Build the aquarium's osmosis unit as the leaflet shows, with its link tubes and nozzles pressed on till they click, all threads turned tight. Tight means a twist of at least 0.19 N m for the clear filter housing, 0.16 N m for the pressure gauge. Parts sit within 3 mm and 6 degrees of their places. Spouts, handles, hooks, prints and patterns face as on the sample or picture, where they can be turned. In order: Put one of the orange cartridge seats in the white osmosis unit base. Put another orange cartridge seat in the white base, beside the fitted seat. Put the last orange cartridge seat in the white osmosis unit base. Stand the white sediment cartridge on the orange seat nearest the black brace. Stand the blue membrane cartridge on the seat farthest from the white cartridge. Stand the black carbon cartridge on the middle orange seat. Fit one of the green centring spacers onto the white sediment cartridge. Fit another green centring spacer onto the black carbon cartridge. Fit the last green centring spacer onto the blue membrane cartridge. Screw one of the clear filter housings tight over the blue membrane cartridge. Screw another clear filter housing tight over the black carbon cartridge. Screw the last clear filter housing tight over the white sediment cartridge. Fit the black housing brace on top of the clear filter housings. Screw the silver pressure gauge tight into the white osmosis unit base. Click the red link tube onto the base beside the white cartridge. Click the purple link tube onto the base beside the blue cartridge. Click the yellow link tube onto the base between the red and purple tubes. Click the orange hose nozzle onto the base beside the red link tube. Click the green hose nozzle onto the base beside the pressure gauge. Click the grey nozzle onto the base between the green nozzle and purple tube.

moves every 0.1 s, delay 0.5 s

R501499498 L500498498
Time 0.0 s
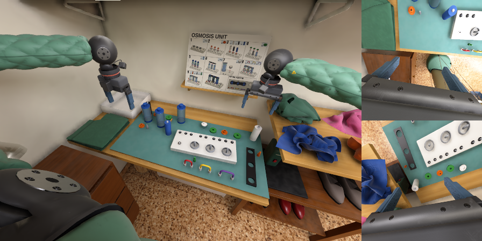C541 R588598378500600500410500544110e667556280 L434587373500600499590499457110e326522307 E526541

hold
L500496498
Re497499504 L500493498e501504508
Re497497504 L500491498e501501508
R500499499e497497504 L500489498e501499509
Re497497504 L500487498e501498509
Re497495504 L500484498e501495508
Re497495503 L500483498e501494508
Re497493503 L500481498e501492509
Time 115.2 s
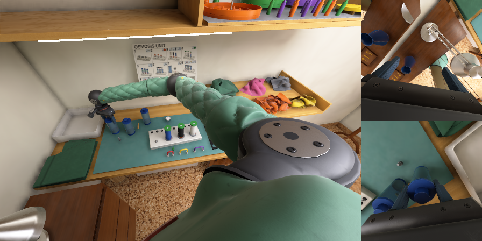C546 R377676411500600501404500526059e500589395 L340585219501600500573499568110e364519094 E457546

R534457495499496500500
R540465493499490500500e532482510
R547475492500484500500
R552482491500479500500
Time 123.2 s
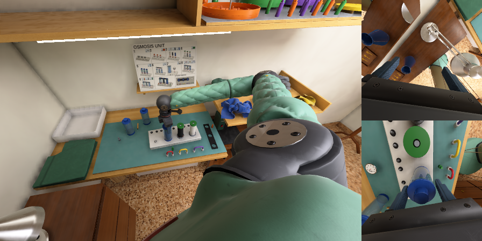C546 R477673392500600500551500414068e599586390 L339584219501600500573500568110e361520095 E457546

R501499499500445500500
R501499499500446500500
R501499500500446500500e495495504
R501498500500446500500
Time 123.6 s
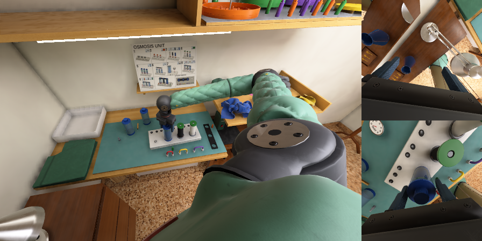C546 R477673392500600501597500477068e599584391 L339584219501600500573500568110e361520095 E457546

R501498500500446500500
R502499499500445500500
R502500499500444500500e495496503
R501499499500446500500
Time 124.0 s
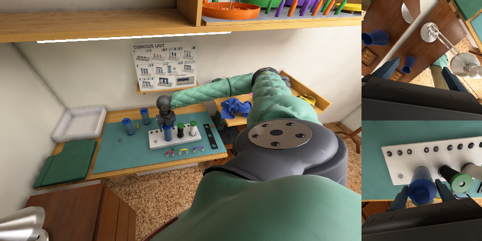C546 R477673392500600500577500564068e598582391 L339584219501600500573500568110e361520095 E457546

R500498500501445500500
R501500500500446500500
R501499500500445500500e494495504
R501499500500444500500
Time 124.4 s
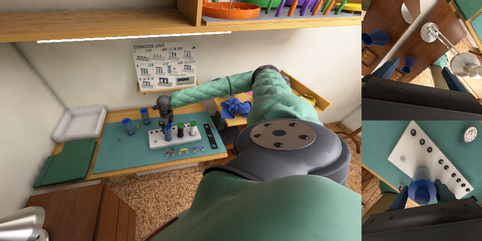C546 R477673392500600500517500599068e598580392 L339584219501600500573499568110e362520095 E457546

R501498500500446500500
R501499499500446500500
R502499499500445500500
R502499499500445500500e495496503
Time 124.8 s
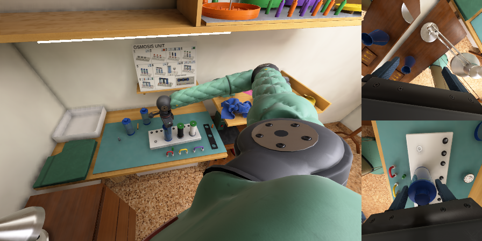C546 R477673392500600500439500579068e597578393 L339585219501600500573500568110e361520095 E457546

R501499500501445500500
R500498500501445500500
R501499499500446499500
R501499500500445499500e493496504
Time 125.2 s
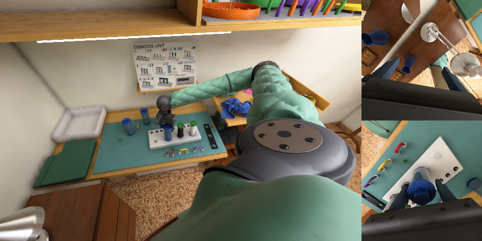C546 R477673392500600500400500500068e597577393 L339584219501600500573499568110e362520095 E457546

R501499500500445500500
R501499499500449500487
R501499499500469500500
R502499499500495500500
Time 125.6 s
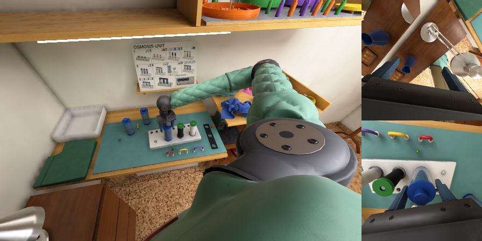C546 R477673392500600500432500427068e596575394 L339585219501600500573500568110e362520095 E457546

R502499498500524500500e495500502
R501499498500545500500
R501499498500555500500
R501499498500557501500
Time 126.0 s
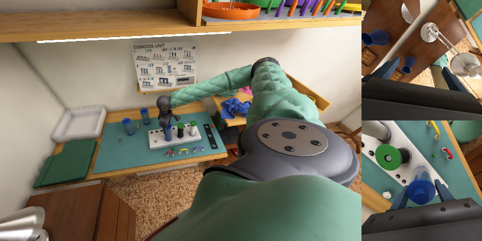C546 R477673392500600500482500402058e596574394 L339585219501600500573500568110e362520095 E457546

R501499498500556501500
R501499498500556501500e497506500
R501499498500555501500
R501499498500556501500
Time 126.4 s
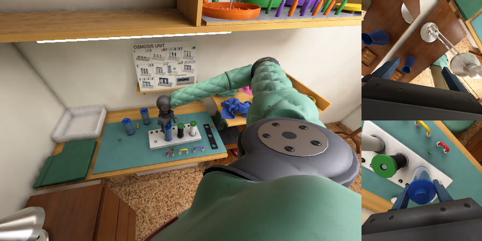C546 R477673392500600501427500432058e596574394 L339584219501600500573500568110e362520094 E457546

R501499498500556501500e498505500
R500499498500556501500
R500499498500556501500
R500499498500557502500
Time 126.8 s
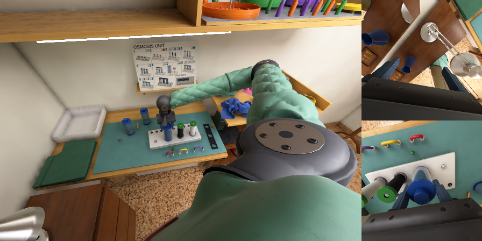C546 R477673392500600501400500496058e597576393 L339584219501600500573500568110e362520094 E457546

R500499498500556502500e497504500
R500499498500555501500
R500499498500555501500
R500499499501556501500
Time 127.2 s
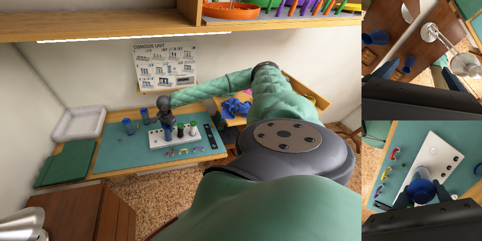C546 R477673392501600500429500570058e597578393 L339584219501600500573500568110e362520095 E457546

R500499499501556501500
R500499499501556501500e497506500
R500499499501556501500
R500499499500556500500
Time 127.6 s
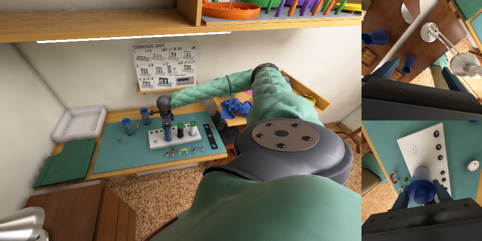C546 R477673392500600500513500599058e598580392 L339584219501600500573500568110e362520095 E457546

R500499499500556500500
R500499499500556500500e497506500
R501499499500557500500
R501499499500555501500
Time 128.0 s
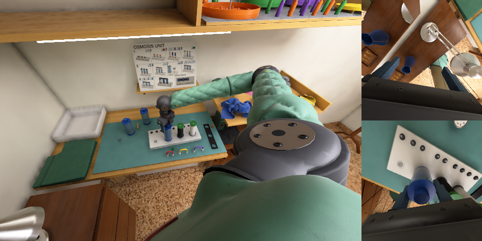C546 R477673392500600500581500558058e598582391 L339584219501600500573500568110e361520095 E457546

R501499499500555501500e498507499
R501499499500555501500
R501499499500555501500
R501499499500552501500e496505500
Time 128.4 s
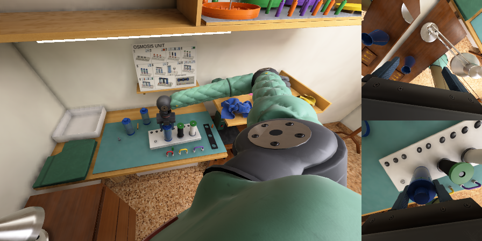C546 R477674392500600500600500490058e599584390 L339585219501600500573500568110e361520095 E457546

R501499499500533501500
hold
hold
hold
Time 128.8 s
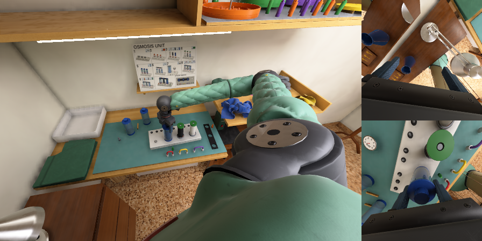C546 R477674392500600500561500421058e600587389 L339584219501600500573500568110e362520095 E457546

R501499499500498501510
R501499499500493501509
R501499499501474500500
R501499499501455500500
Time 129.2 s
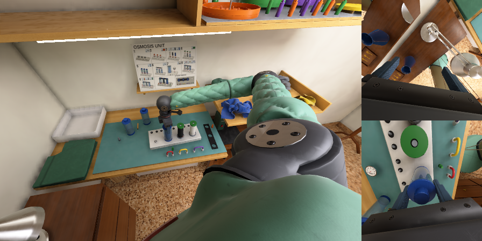C546 R477674392500600500535500406058e600587390 L339584219501600500573500568110e362520095 E457546

R501499500500447500500
R501499500500445500500
R501499500500445500500e495495504
R501499500500446500500
R501499500500445500500
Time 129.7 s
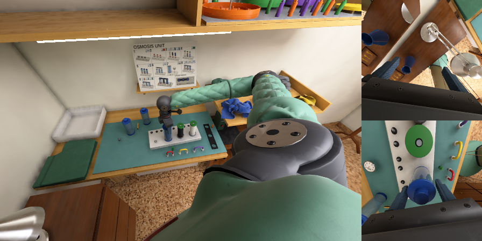C546 R477674392500600501559501419067e599586390 L339584219501600500573500568110e362520095 E457546

R502499499500445500500
R502498499500446500500e495496503
R501498500500447500500
R501499500500446500500
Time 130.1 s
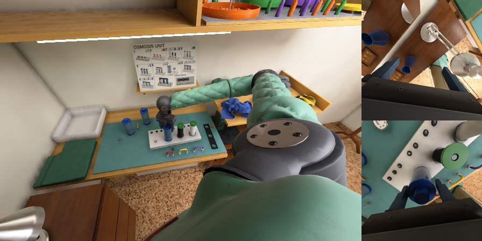C546 R477674392500600500599500487067e599584391 L339584219501600500573500568110e361520095 E457546

R501499499500445500500e495495504
R501499499500445500500
R501499500500445500500
R501499500500444500500
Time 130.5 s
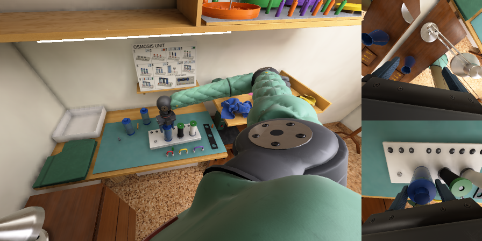C546 R477674392500600500578500563067e598582391 L339585219501600500573500568110e362520095 E457546

R501498500500445500500
R501499499500446500500e495494504
R501499499500445500500
R501499500501446500500
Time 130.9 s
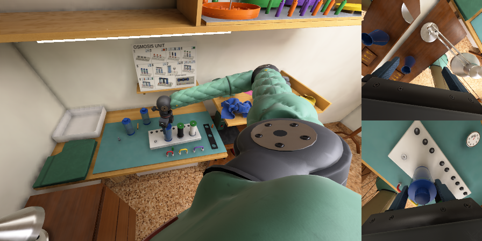C546 R477674392500600500496500600067e598580392 L339584219501600500573500568110e362520095 E457546

R501499500500444500500
R501499499500445500500
R501499499500445500500e495497503
R502499500500446500500
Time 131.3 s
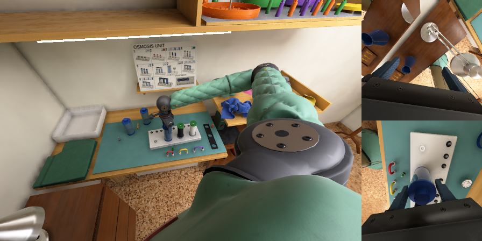C546 R477674392500600500432500573067e597578393 L339584219501600500573500568110e362520095 E457546

R501498500500445500500
R501499499500445500500e493495504
R501499500501445500500
R501499500501446500500
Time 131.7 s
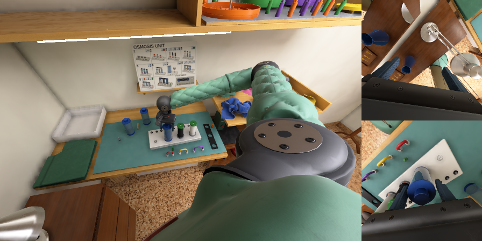C546 R477674391500600500400500501067e597577393 L339585219501600500573499568110e362520095 E457546

R501499499500449499488
R501499499500469499500
R501499500500494500500
R501499500500523501500
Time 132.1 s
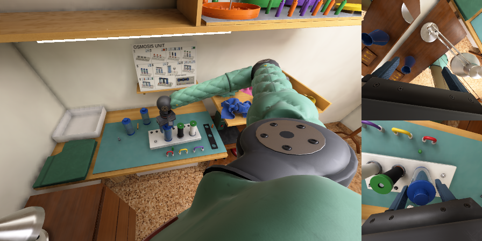C546 R477674392499600501439500421067e596574394 L339584219501600500573500568110e362520095 E457546

R501499498500544501500e496502501
R501499498500553501500
R501499498500556501500
R501499498499556501500
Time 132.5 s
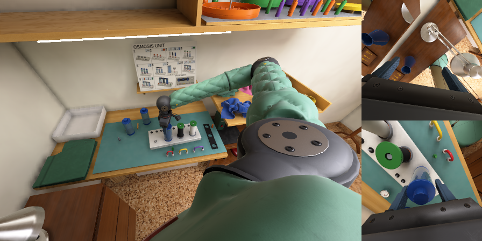C546 R477674392500600501481501402059e595574394 L339584219501600500573500568110e362520095 E457546

R501499498499556501500
R501499498500555501500e497506500
R501499498500554501500
R500499498500555501500
